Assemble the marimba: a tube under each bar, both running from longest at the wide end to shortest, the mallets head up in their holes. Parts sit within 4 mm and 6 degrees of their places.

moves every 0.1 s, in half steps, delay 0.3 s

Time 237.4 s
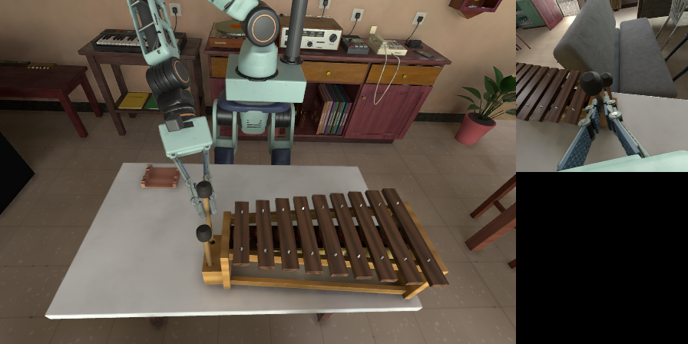C545 R479606330531568434409500458010e435500439

R500512500
R500512500
R500510500
R500510500
R500512500
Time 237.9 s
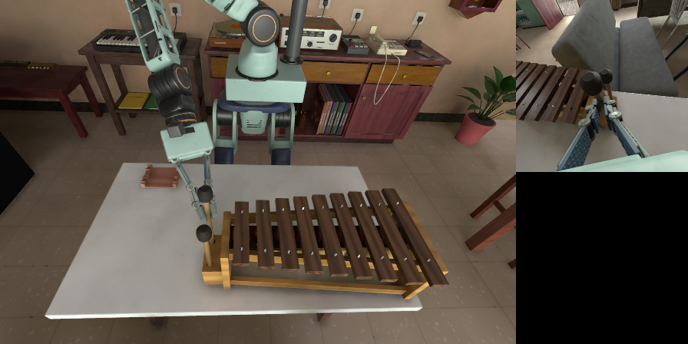C545 R479609330531568434409500458010e434502437

R500512500
R500510500
R500510500
R500512500
R500512500
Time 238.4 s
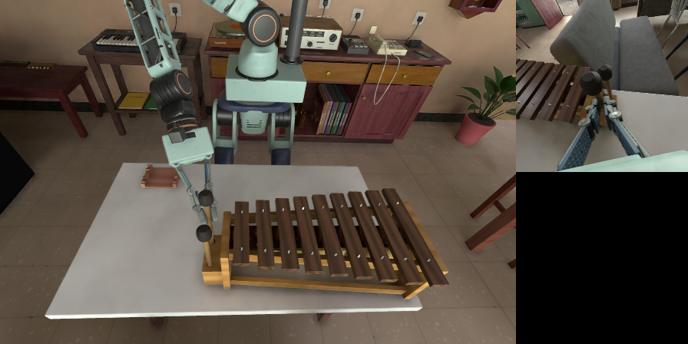C545 R479612330531568433409500458010e434503436

R500510500
R500510500
R500512500
R500512500
R500510500
